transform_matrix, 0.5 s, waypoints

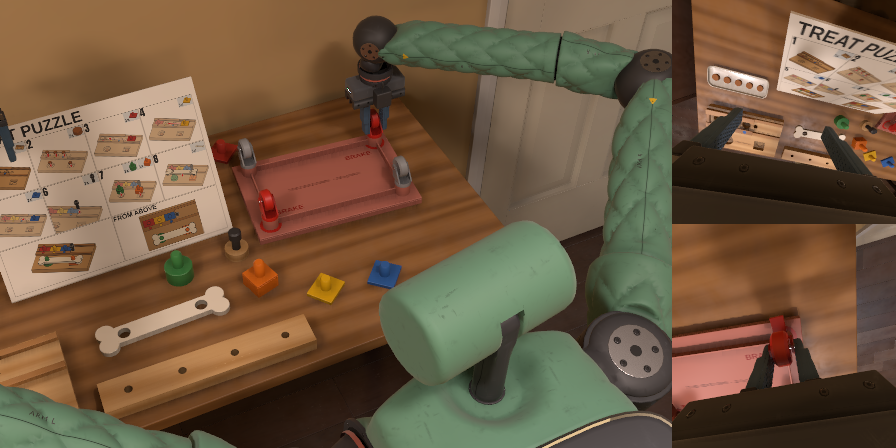R 845 -257 66, 0 -1 -100, -5 -100 1, 27. L 778 492 308, 0 0 -100, 0 -100 0, 110. Camera -410 417 1231, 63 -29 -71, -43 -90 -1
right matrix: 0.999 -0.047 0.005 0.845 -0.046 -0.999 -0.010 -0.257 0.005 0.010 -1.000 0.066; gripper: 0.027
left matrix: 1.000 0.001 -0.001 0.778 0.001 -1.000 -0.001 0.492 -0.001 0.001 -1.000 0.308; gripper: 0.110

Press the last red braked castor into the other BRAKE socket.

right matrix: 0.999 -0.040 0.004 0.844 -0.040 -0.999 0.000 -0.257 0.004 0.000 -1.000 0.064; gripper: 0.051
left matrix: 1.000 0.000 -0.001 0.779 0.000 -1.000 0.000 0.492 -0.001 0.000 -1.000 0.307
